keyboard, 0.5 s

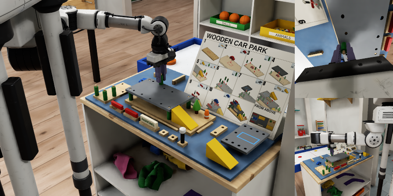R 28 649 1322, 0 100 0, -72 0 -69, 17. Base. Camera 757, -2 49 87, 100 4 0

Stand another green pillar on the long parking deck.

> f3 z17
